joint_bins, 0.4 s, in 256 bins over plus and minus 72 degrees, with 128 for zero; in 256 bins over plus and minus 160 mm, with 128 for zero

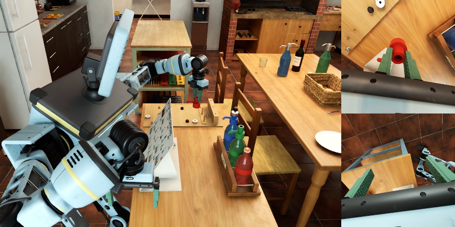R joints 132 57 -73 111 110 -115 -51, 421 -298 359, 0 -1 -100, -94 -34 0, 110. L joints 125 98 -82 106 93 -106 69, 341 573 247, 1 0 -100, 87 -49 0, 24. Torso joints 413. Base. Camera 699 -749 941, -31 80 -50, 93 37 2

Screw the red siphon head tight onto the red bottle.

128 128 128 128 128 128 128 255 128 103 134 121 131 122 138 1 128 128 128 128
